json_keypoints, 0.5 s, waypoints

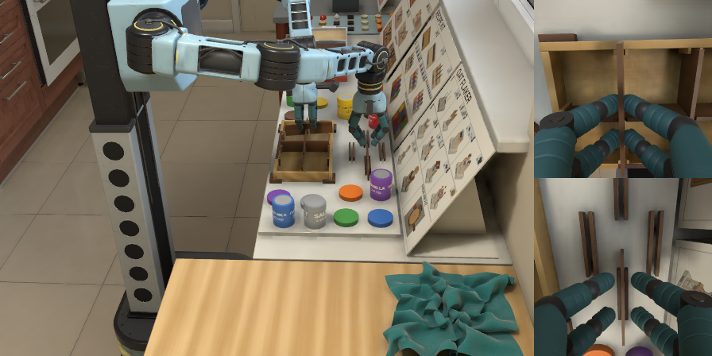R 549 -39 842, 0 0 -100, 100 0 0, 13, tips 19 -15 131, 19 15 131, -19 15 131, -19 -15 131. L 387 66 823, 4 0 -100, -3 -100 0, 0, tips 19 5 131, 19 -8 131, -19 -8 131, -19 7 131. Base. Camera 480 -1524 1673, -11 84 -54, 99 10 -5
{"right": {"points": [548.7, -39.1, 962.4, 532.2, -39.1, 842.4, 565.7, -39.3, 842.5], "thumb": [18.6, -14.8, 130.6], "index": [18.6, 14.9, 131.0], "middle": [-18.6, 15.0, 130.9], "ring": [-18.6, -15.2, 131.0]}, "left": {"points": [382.1, 65.7, 943.1, 386.3, 55.5, 823.2, 386.9, 75.5, 823.2], "thumb": [18.6, 5.4, 130.5], "index": [18.6, -8.4, 130.7], "middle": [-18.6, -7.6, 130.7], "ring": [-18.6, 6.6, 130.7]}, "base": [0.0, 0.0, 0.000]}

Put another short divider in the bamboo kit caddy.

{"right": {"points": [549.9, -39.1, 961.8, 533.1, -39.0, 841.8, 567.0, -39.2, 841.8], "thumb": [18.5, -14.7, 130.6], "index": [18.6, 14.3, 131.1], "middle": [-18.6, 14.3, 130.9], "ring": [-18.6, -15.6, 131.0]}, "left": {"points": [388.4, 82.1, 981.0, 388.4, 72.2, 861.0, 389.0, 92.2, 861.0], "thumb": [18.6, -10.2, 122.3], "index": [18.6, 14.6, 117.8], "middle": [-18.6, 14.0, 117.8], "ring": [-18.6, -14.4, 118.2]}, "base": [-0.1, 0.1, 0.000]}
